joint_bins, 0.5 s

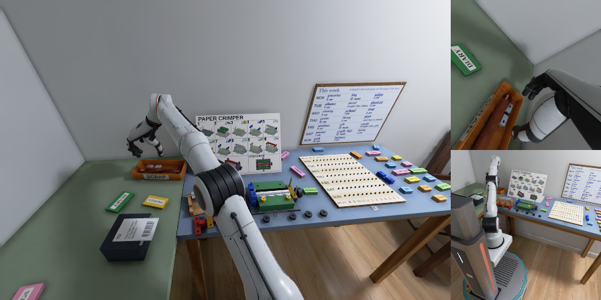R joints -27 48 36 2 73 -83, 755 438 115, 28 -5 -96, 19 98 0, 84, tips 21 13 177, 34 118 178, 9 119 178, -14 57 91, -31 57 82. Torso joints 290. Base. Camera 31 148 577, 84 -9 -54, -11 -99 0

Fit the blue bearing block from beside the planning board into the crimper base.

138 60 224 139 91 147 159 128 128 128 128 128 128 128 128 128 128 128 128 128 127 130 128 128 128 128
